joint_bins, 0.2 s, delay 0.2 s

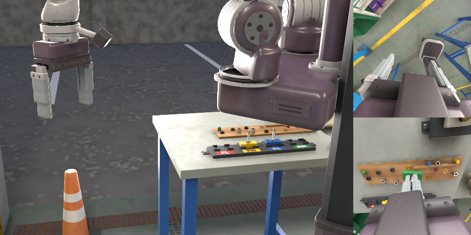R joints 57 53 17 107 -3 2 -15, 246 -472 92, 1 -1 -100, -64 -77 1, 7. L joints 43 16 17 108 0 39 -43, 324 432 320, 0 0 -100, 0 -100 0, 94. Torso joints 904. Base. Camera -262 970 562, 50 -80 -33, -85 -53 1

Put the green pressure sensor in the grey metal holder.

156 120 145 149 125 98 93 0 128 128 128 128 128 129 128 255 127 128 128 128
